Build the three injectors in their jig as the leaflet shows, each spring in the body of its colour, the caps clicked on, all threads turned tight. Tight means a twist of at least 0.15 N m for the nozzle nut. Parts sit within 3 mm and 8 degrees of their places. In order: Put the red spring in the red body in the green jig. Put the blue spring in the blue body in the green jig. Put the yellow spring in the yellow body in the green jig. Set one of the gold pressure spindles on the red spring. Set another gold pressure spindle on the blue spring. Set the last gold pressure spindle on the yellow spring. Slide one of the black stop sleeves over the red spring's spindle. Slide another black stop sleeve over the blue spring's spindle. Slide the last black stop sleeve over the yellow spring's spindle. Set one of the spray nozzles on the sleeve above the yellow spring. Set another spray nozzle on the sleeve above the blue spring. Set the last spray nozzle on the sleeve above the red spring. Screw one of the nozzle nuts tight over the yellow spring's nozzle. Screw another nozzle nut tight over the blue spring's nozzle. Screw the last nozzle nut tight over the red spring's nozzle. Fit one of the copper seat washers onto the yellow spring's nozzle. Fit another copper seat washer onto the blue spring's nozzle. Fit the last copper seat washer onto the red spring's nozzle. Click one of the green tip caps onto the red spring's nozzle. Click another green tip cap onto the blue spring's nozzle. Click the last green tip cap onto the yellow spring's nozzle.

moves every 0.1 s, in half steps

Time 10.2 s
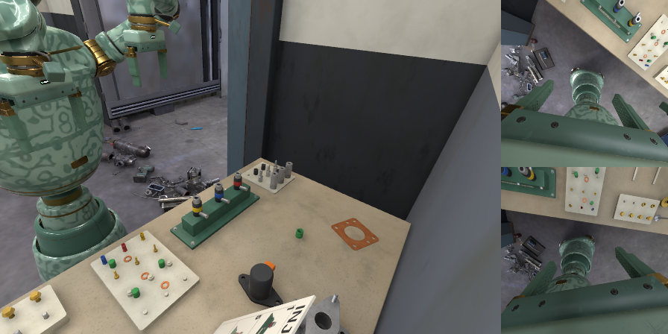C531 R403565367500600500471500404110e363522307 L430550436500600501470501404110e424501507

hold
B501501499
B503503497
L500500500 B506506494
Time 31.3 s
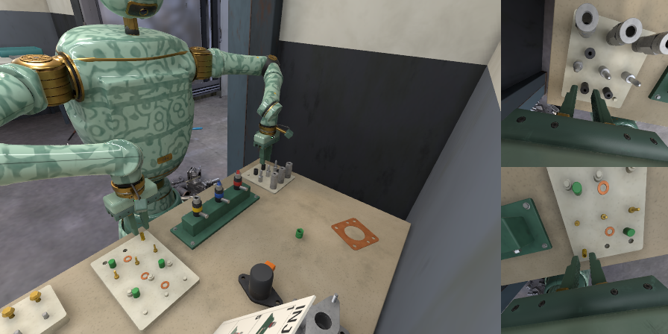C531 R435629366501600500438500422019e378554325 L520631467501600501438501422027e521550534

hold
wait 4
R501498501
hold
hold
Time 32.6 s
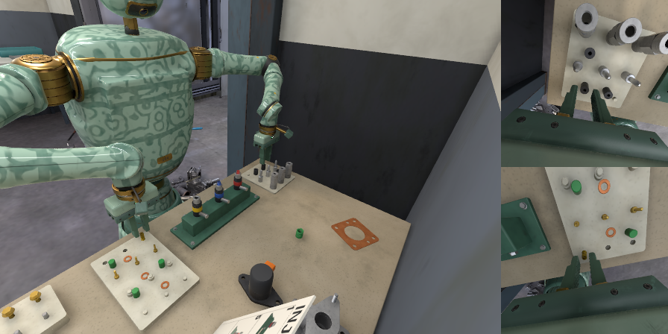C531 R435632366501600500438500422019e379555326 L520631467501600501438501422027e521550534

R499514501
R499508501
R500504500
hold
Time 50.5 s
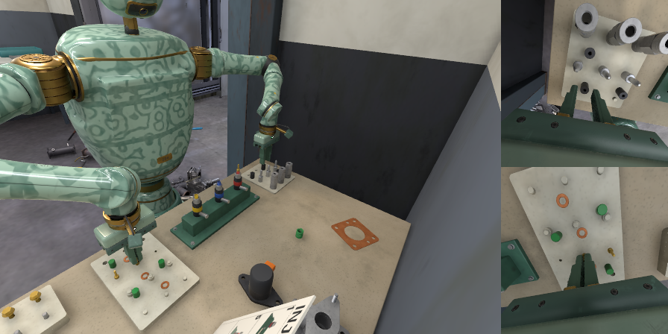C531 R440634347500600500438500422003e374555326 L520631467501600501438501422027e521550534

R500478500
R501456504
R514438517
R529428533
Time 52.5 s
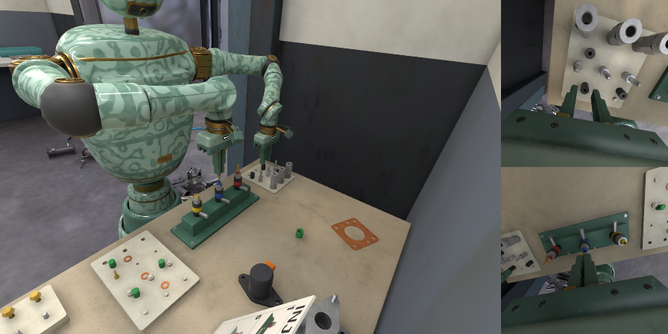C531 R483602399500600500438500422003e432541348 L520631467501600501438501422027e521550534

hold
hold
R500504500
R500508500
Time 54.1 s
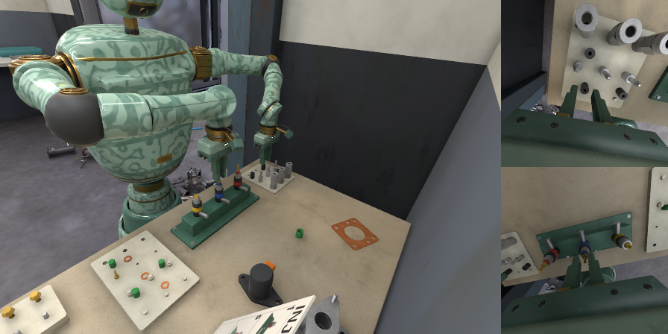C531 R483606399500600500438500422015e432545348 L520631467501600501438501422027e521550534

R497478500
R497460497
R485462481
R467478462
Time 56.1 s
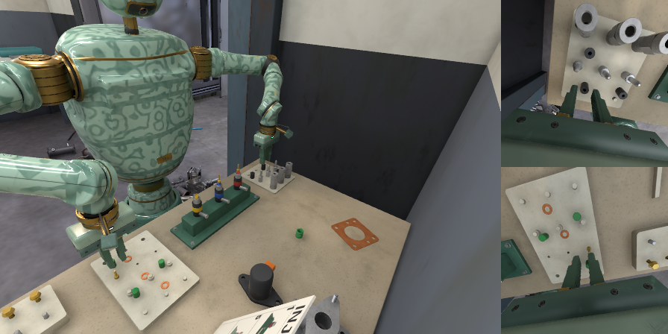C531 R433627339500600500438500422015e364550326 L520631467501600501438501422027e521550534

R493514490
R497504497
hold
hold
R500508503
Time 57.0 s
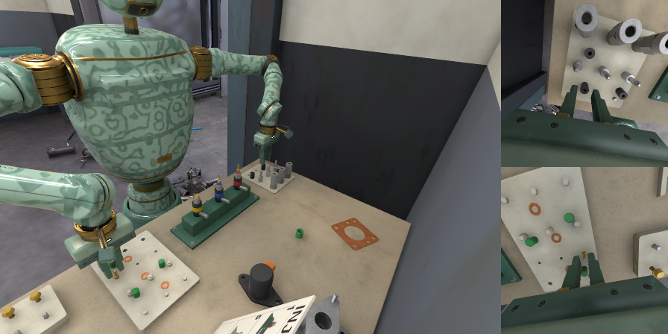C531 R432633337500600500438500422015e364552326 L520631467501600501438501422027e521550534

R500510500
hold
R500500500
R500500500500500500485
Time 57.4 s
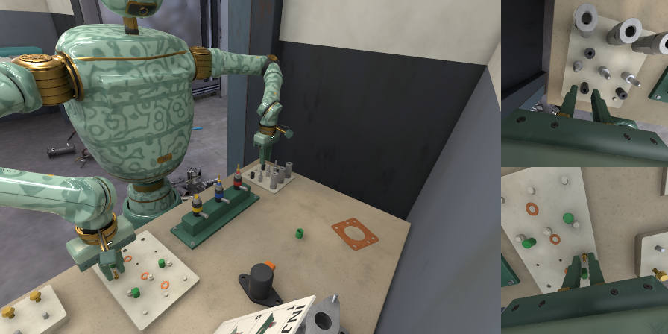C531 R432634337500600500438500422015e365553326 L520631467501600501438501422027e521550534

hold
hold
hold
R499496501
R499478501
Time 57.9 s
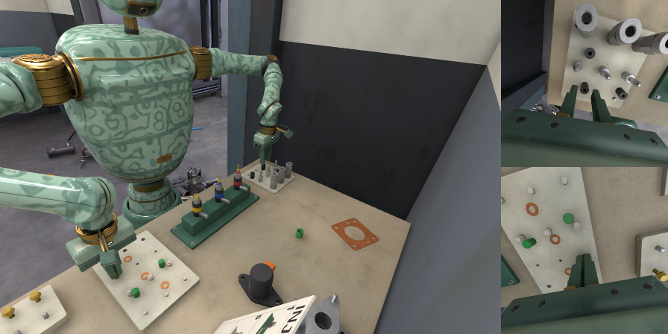C531 R432634337500600500438500422003e365553326 L520631467501600501438501422027e521550534

R503458503
R515442519
R530436538
R547438552
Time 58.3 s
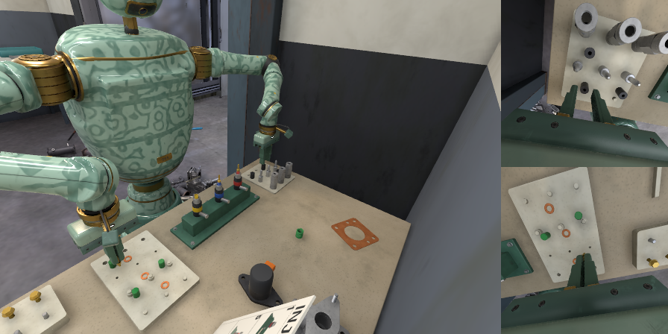C531 R435623341500600499438500422003e366549326 L520631467501600501438501422027e521550534

R556442562
R559446568
R559450571
R560454572
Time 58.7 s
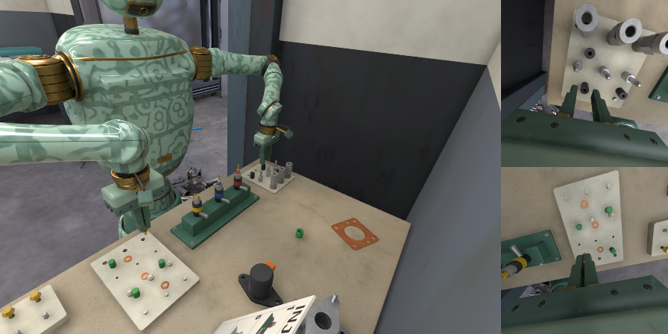C531 R447612355500600499438500422003e382545325 L520631467501600501438501422027e521550534

R562456574
R563458572
R565462574
R563470572
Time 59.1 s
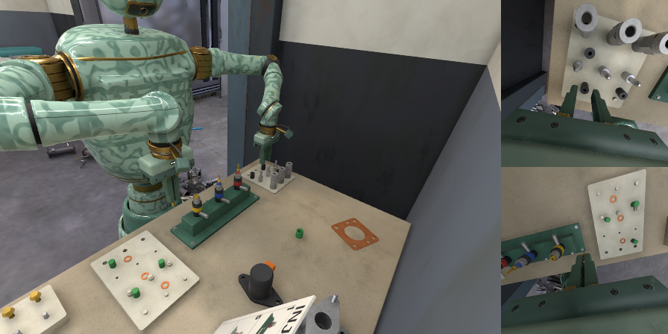C531 R460603371500600500438500422003e401542329 L520631467501600501438501422027e521550534

R558480569
R543494551
R525508529
R508508512
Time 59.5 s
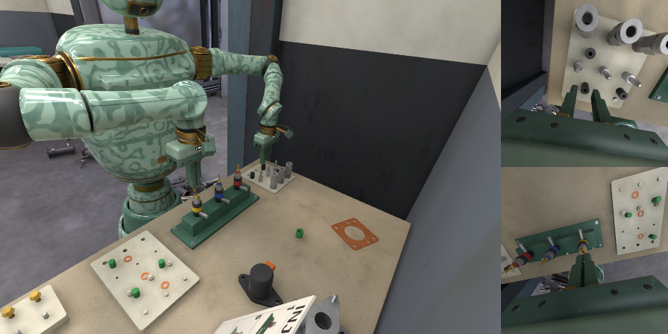C531 R469601382500600500438500422003e414541335 L521631467501600501438501422027e521550534

hold
R500500500
R500500500
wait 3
R497500500
hold
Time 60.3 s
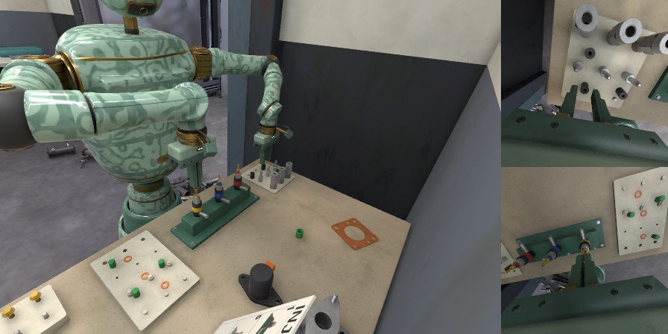C531 R470602382500600500438500422003e415541335 L520631467501600501438501422027e521550534

hold
R499498499
hold
R500502500 L496504501
R500506500 L493512504501502501500
R500510500 L493520504
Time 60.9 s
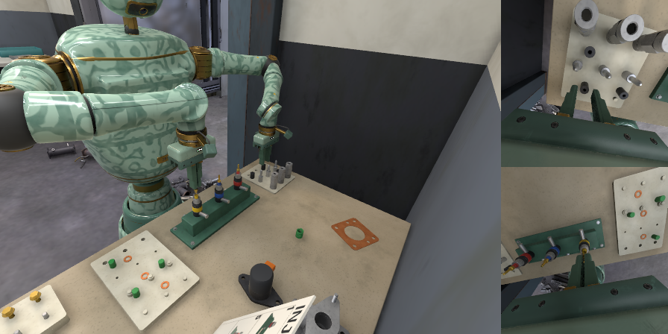C531 R470602382500600500438500422003e414542335 L520632468500600501437501422027e521550534

R497516500 L496526501
R497516500 L499526499
R499512501 L500520500
R500508500 L500512500
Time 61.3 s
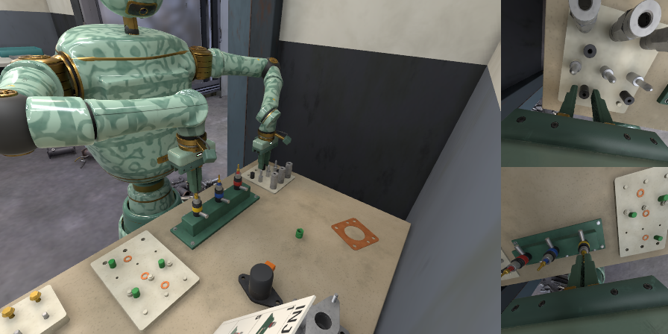C531 R470606382500600500438500422003e414544335 L519637468500600501437501422027e521552533

hold
hold
hold
L499498501500500500473
hold
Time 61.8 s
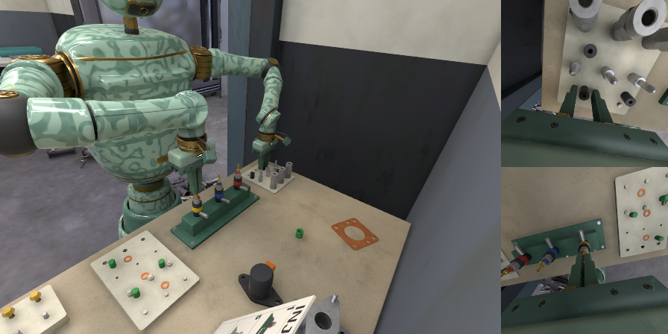C531 R470606382500600500438500422003e414544335 L519638468500600501437501422027e521553532

hold
L500500500
hold
hold
R500500500500498500512 L500478500
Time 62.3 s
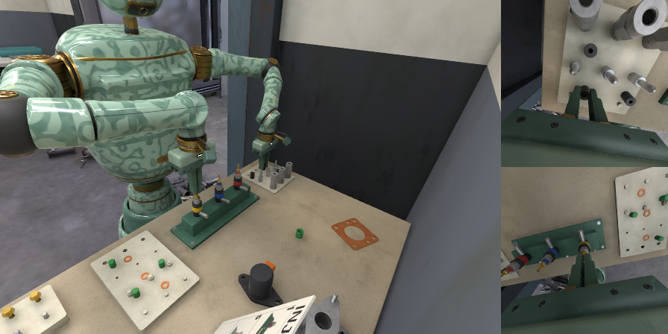C531 R470606382500600500438500422003e414544335 L519638468500600501437501422016e521553533

R500496500 L499456496
R499478501 L489442480
R496460498 L478440460
R486458483 L470436440
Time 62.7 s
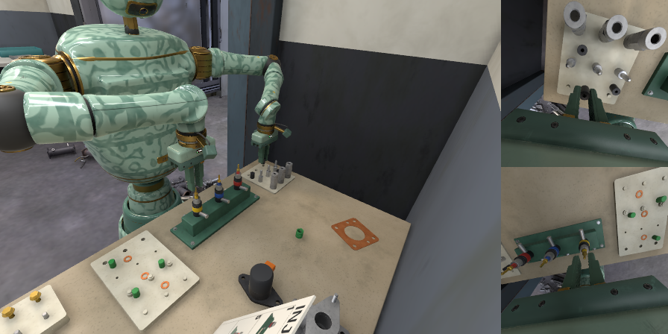C531 R470602382500600500438500421015e414541335 L517627464500600501437501422016e522549531

R473466463500500500530 L465432426
R459472442 L462432420e528462419
R447474429 L460434420499500501500e522456413
R441478424 L458436418
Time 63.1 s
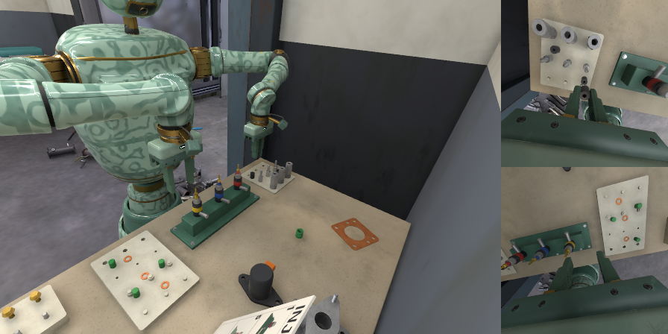C531 R462595371501600500438501421045e401537330 L510613447500600501437501422016e528542514

R441482421 L460440417
R441482421 L460442414
R441486421 L457448414
R440488419 L457456414
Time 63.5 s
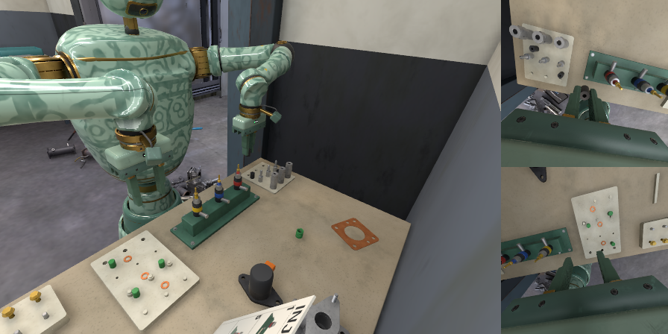C531 R450592354501600500439501421045e382535326 L502601429500600501437501422016e529533494

R440490419 L460468417
R444494424 L472494441
R449498429 L484512468
R463504450 L495514489
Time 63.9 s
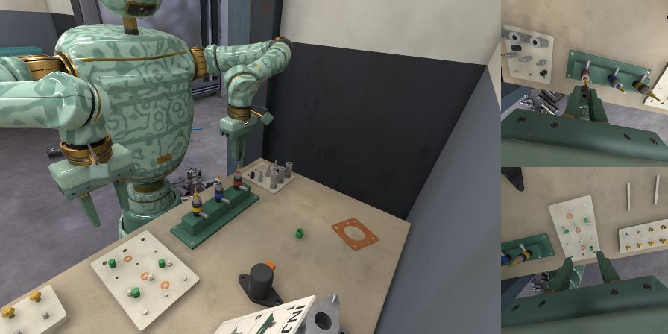C531 R438591337501600500439501421045e365536326 L496599416500600501437501422016e526530480

R478506471
R489506488
hold
hold
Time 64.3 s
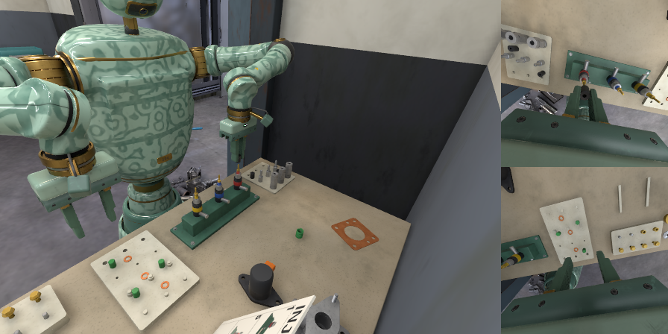C531 R435592333500600500438500421045e362537327 L496600416500600501437501422016e526531479

hold
R500498500
L499500501
L501504501
L503510500
L503516500
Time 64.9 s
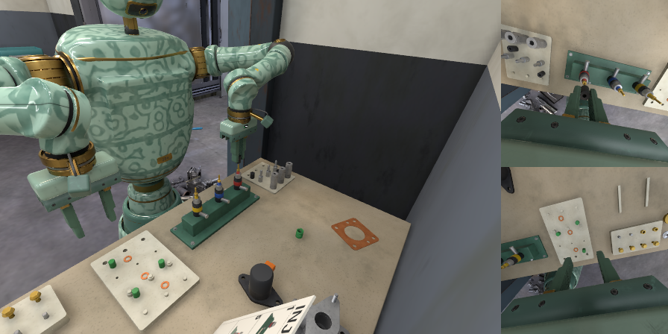C531 R435592333500600500438500421045e362537327 L496600416500600501437501422016e526531479

L500522500
L499524501
L499524501
L499524501
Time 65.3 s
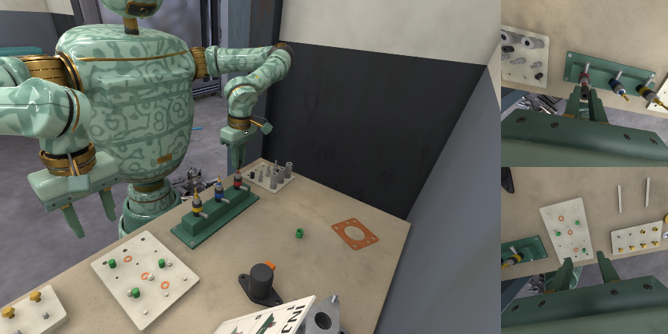C531 R435592333500600500438500421045e362537327 L496606416500600501437501422016e527535478

L499524501
L499520501
L500514500
hold
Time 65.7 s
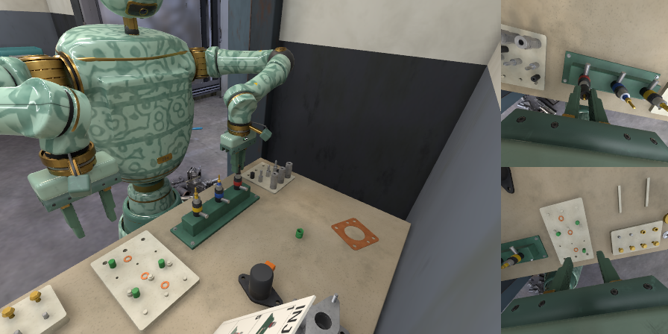C531 R435592333500600500438500421045e362537327 L496610416500600501437501422016e527538478

hold
hold
L501500501500500500511
hold
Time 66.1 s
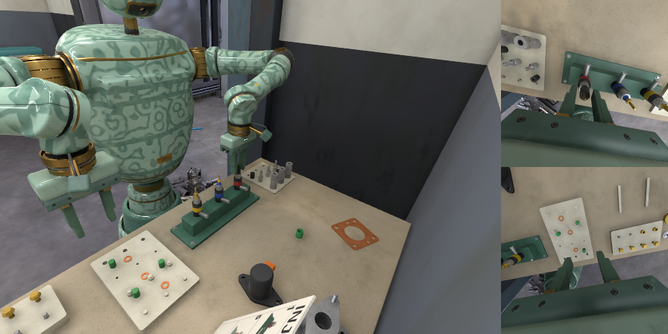C531 R435592333500600500438500421045e362537327 L496611416500600501437501422027e527538478

L499500501
hold
L499492501
L500482500
L500466500
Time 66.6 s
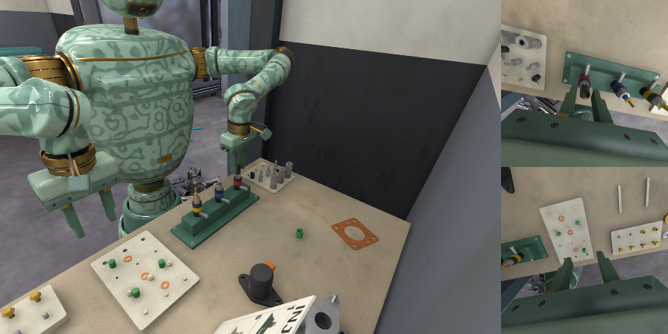C531 R435592333500600500438500421045e362537327 L496610416500600501437501422027e527537478

L499454501
L503448511
L511450529
L520474550
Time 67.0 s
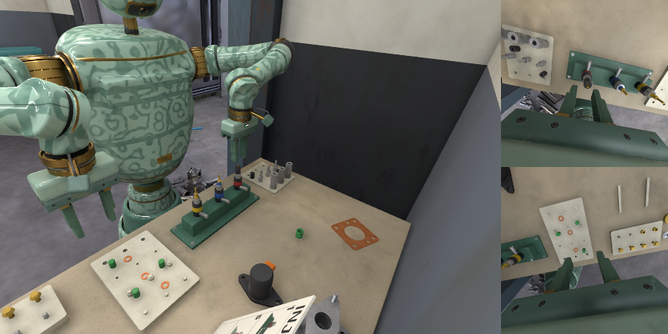C531 R435592333500600500438500421045e362537327 L497599419500600501437501422027e527530482

L528512573e514518575
L530546584e515542585
L530564584
L526572577
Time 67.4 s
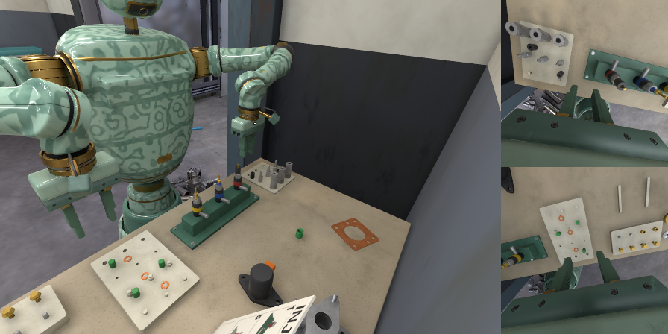C531 R435592333500600500438500421045e362537327 L503606435500600501437500422027e529537500

L525576570501500499500
L522582564
L520584556
L515574541
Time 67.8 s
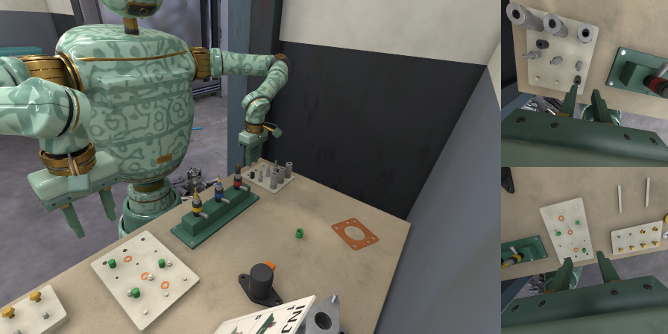C531 R435592333500600500438500421045e362537327 L508623448500600501437501422027e528547513

L508554523
L503532509
hold
L499502501
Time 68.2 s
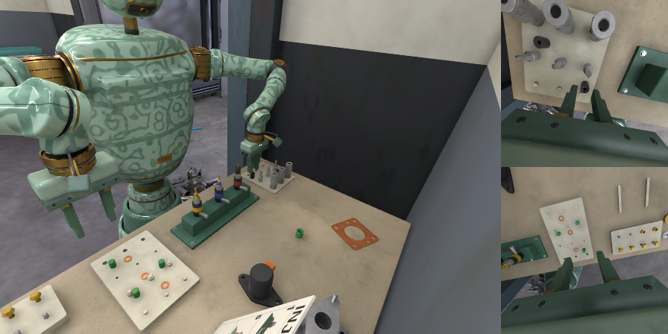C531 R435592333500600500438500421045e362537327 L509632451500600501437501422027e528552516

hold
hold
hold
L499508499
L499516499
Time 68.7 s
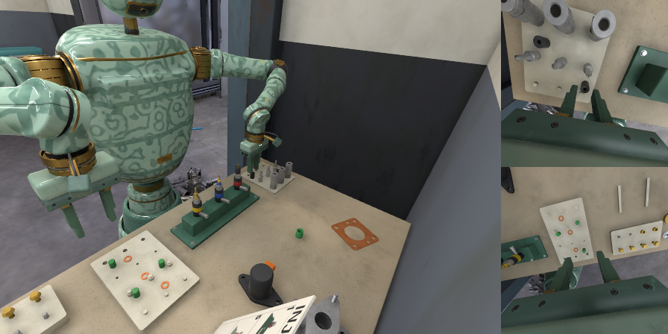C531 R435592333500600500438500421045e362537327 L509632451500600501437501422027e528552515

L499522499
L500524500
L500520500
L500512500
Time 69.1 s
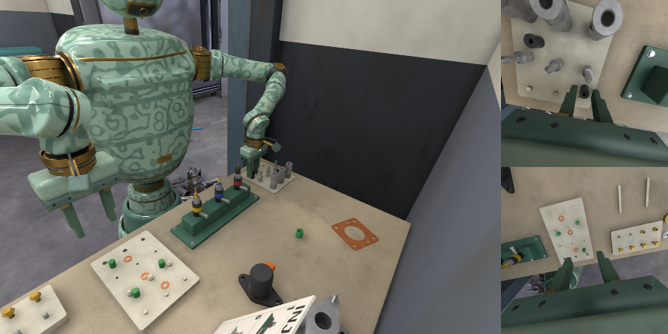C531 R435592333500600500438500421045e362537327 L508637451500600501437501422027e528555514

L499506501
hold
hold
L500500500500500500473
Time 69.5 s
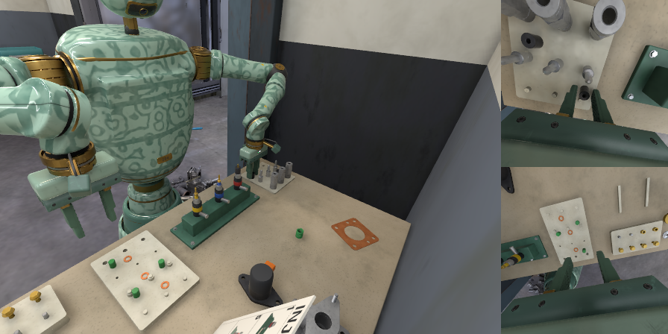C531 R435592333500600500438500421045e362537327 L508638451500600501437501422027e528555514

hold
hold
hold
L500496500
L500478500
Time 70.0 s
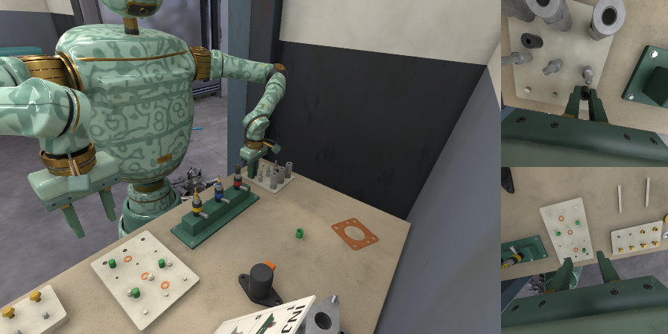C531 R435592333500600500438500421045e362537327 L508638451500600501437501422016e528555514

L500454500
L496432496
L492416488
L487408474
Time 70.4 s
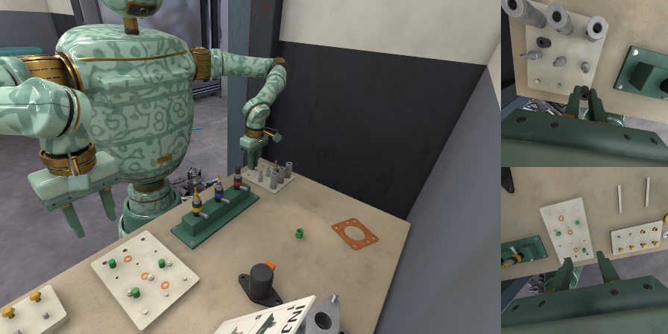C531 R435592333500600500438500421045e362537327 L508625450500600501437501422016e528549515

L480410461
L473418446
L466428435
L462438425
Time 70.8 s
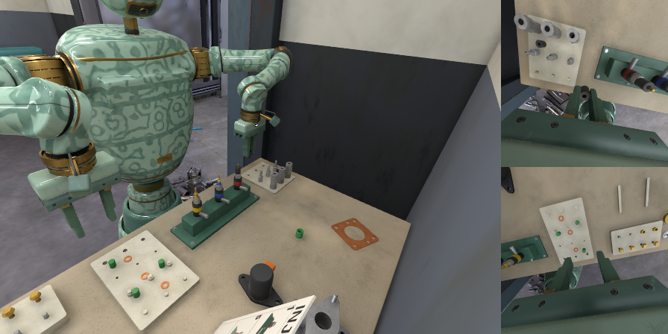C531 R435592333500600500438500421045e362537327 L503607439500600501437501422016e529538504

L458448421
L457458417
L455468415
L453476413
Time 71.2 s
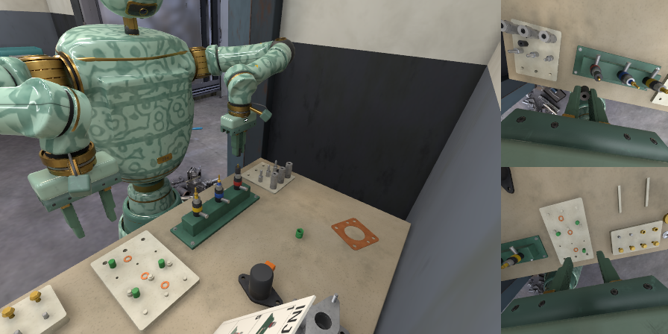C531 R435592333500600500438500421045e362537327 L494598422501600502437502422016e527530483

L453484410
L456496413
L460506420
L470516445
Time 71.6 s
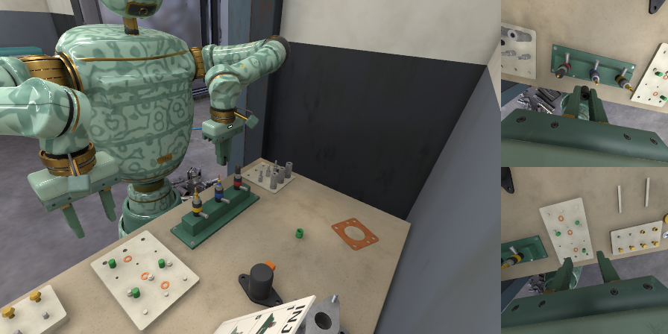C531 R435592333500600500438500421045e362537327 L485597403501600502437502422016e520528464

L484520471
L496514490
L500504497499500501500
hold
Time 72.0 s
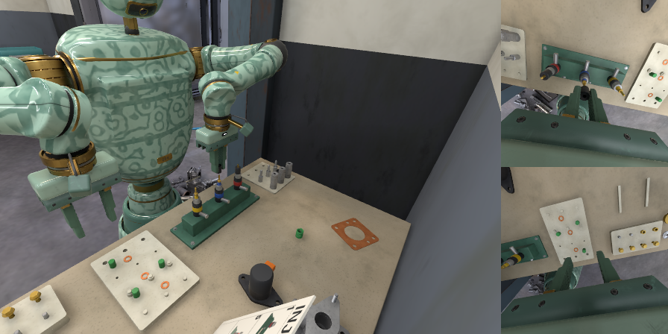C531 R435592333500600500438500421045e362537327 L483600399501600501437502422016e518530460

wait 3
L500500503
L500498503
L500498503
hold
hold
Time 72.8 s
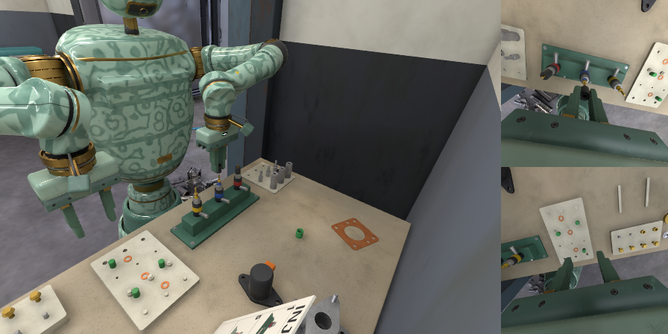C531 R435592333500600500438500421045e362537327 L483600399500600501437501422016e518530460

L501504499
L503510500
L503518500499500499500
L500522500
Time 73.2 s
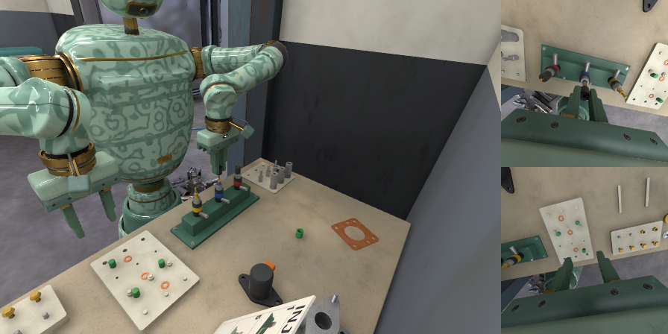C531 R435592333500600500438500421045e362537327 L484602399501600501437501422016e518532460

L499524501
L499524501
L499524501
L500524500
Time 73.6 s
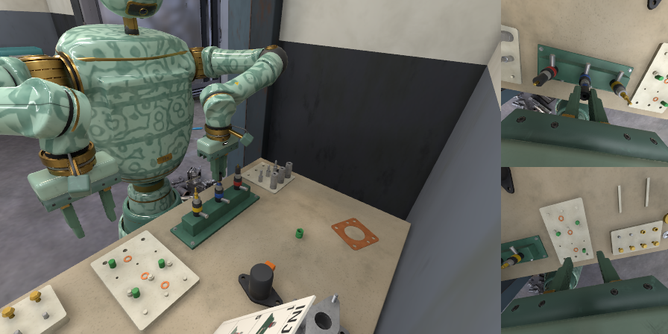C531 R435592333500600500438500421045e362537327 L484607399501600501437501422016e519535459

L500520500
L499514501
L499506501
hold
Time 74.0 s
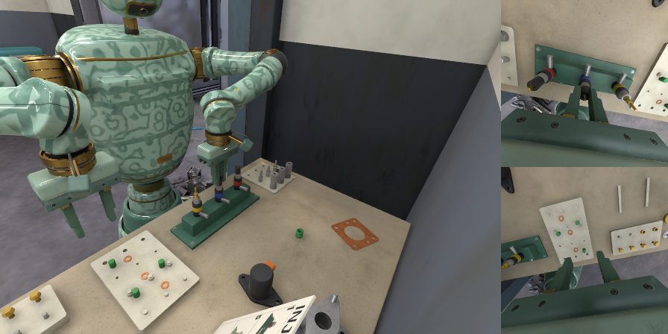C531 R435592333500600500438500421045e362537327 L484611399501600501437501422016e519537459

hold
L500500500500500500511
hold
hold
hold
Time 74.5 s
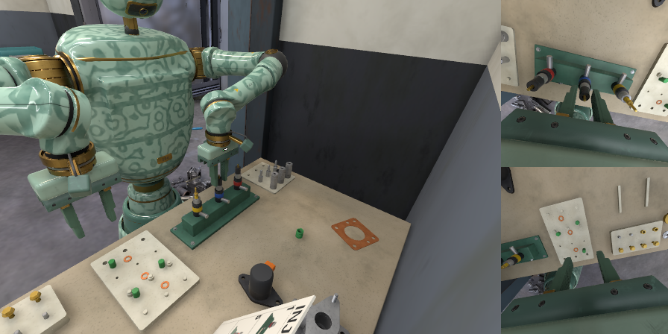C531 R435592333500600500438500421045e362537327 L484611399501600501437501422027e519537459

L499492501
L499482501
L499466501
L499452501
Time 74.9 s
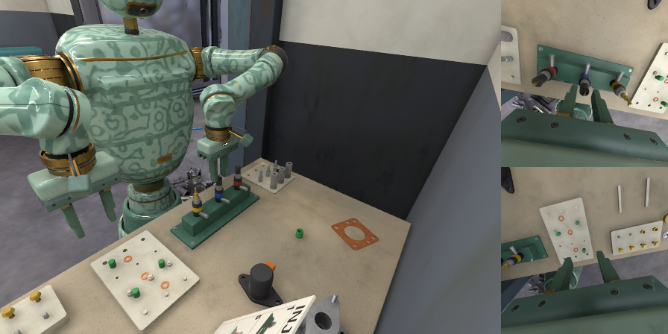C531 R435592333500600500438500421045e362537327 L484607399501600501437501422027e519535459

L511446512
L530448535e517472544
L549462558e529486569
L565486574
